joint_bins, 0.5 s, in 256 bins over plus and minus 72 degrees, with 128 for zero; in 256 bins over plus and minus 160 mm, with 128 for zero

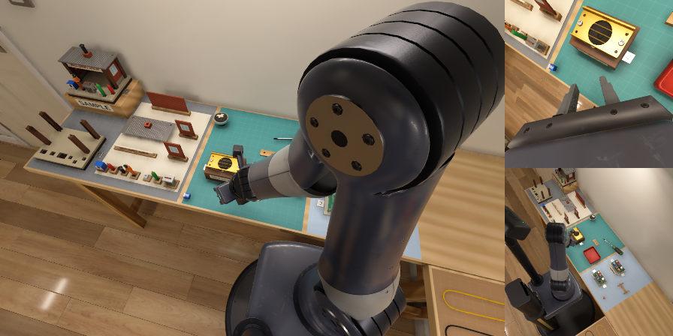R joints -53 27 126 -67 -4 -104, 272 308 83, 24 43 -87, 72 -68 -14, 42. Torso joints 547. Base. Head 14 60. Camera 5 171 706, 49 12 -86, 24 -97 0

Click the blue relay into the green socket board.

123 141 115 129 104 85 97 128 128 128 128 128 128
